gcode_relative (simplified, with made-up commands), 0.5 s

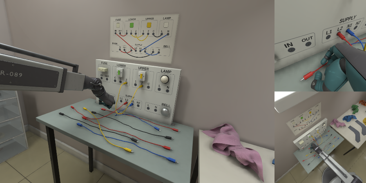R 682 249 832, 9 55 -83, 87 -45 -20, 7, tips 17 29 104, 18 67 105, 7 36 87, -9 31 79, -18 33 70. Base. Camera 239 -446 1191, 70 65 -29, 70 -71 8

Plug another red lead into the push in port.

G91 G1 X2.1 Y-11.1 Z-9.7 A-4.7 B-3.5 C16.2 S8.2
